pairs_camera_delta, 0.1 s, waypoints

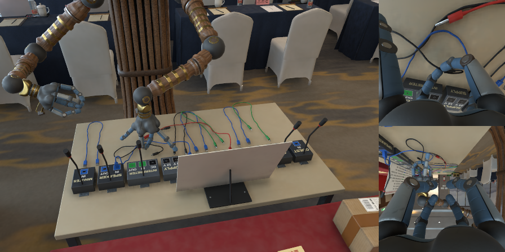R -524 -101 1375, 86 29 42, 20 -95 24, 37, tips 0 -28 179, 29 0 179, 0 28 179, -29 0 179. L -203 96 1422, 0 81 59, 30 -56 77, 0, tips 0 8 164, 141 0 162, -1 -10 164, -143 0 160. Base. Camera 965, 0 -80 -60

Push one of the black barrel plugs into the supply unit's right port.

R: position x=-1 y=+0 z=+0 index index_x=+0 index_y=+0 index_z=+0 middle middle_x=+0 middle_y=+0 middle_z=+0 ring ring_x=+0 ring_y=+0 ring_z=+0 | L: position x=-10 y=-26 z=+18 rotation rx=+0.2 ry=-7.8 rz=-5.6 thumb thumb_x=+0 thumb_y=-15 thumb_z=-13 index index_x=-10 index_y=+0 index_z=+8 middle middle_x=+1 middle_y=+22 middle_z=-18 ring ring_x=+10 ring_y=+0 ring_z=+8 | base forward=+0 left=+0 turn_left=+0.0
